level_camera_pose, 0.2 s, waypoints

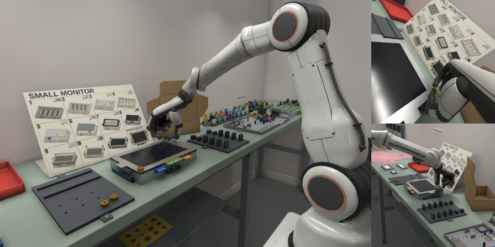R -94 298 885, -4 100 2, -98 -5 22, 11, tips 25 43 154, 25 90 157, 9 62 105, -14 57 94, -30 55 84. Base. Camera 339, 0 25 97, 100 2 0
R477574471496600502402495522011t500500500i500500500m500500500r500500500l500500500 B500500500

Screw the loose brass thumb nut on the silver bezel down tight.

R476575471495600500401495489011m500501500
